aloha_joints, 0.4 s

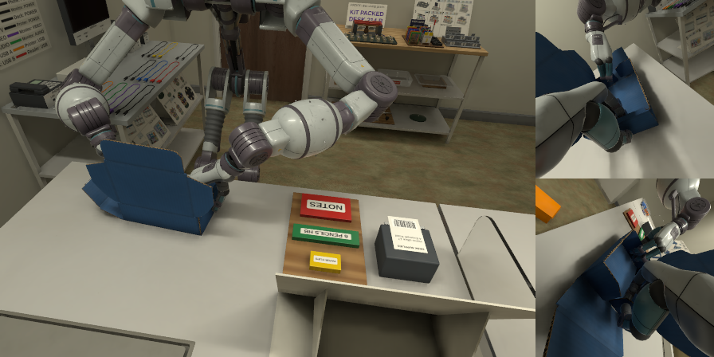R joints 55 39 -37 109 61 -62 -56, 699 -111 38, 44 -1 -90, 4 100 1, 0, tips 25 45 133, 28 64 135, 9 55 78. L joints 78 45 -63 99 88 -62 -44, 675 109 36, 1 -1 -100, -9 100 -1, 8, tips 22 -43 151, 30 -69 152, 6 -74 153. Torso joints 433. Base. Camera 1353 363 681, -79 -11 -61, -16 99 3
[1.364, 0.790, -1.106, 1.727, 1.535, -1.076, -0.772, 0.07, 0.022, -0.043, 0.151, 0.030, -0.069, 0.152, 0.006, -0.074, 0.153, 0.963, 0.680, -0.649, 1.902, 1.058, -1.076, -0.977, 0.00, 0.025, 0.045, 0.133, 0.028, 0.064, 0.135, 0.009, 0.055, 0.078, 0.433, 0.000, 0.000, 0.000]

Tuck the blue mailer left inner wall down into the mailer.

[1.356, 0.785, -1.110, 1.718, 1.531, -1.069, -0.779, 0.00, 0.024, -0.061, 0.146, 0.029, -0.062, 0.150, 0.006, -0.069, 0.152, 0.965, 0.679, -0.650, 1.900, 1.057, -1.075, -0.980, 0.00, 0.030, 0.067, 0.121, 0.032, 0.046, 0.123, 0.009, 0.055, 0.078, 0.433, 0.000, 0.000, 0.000]
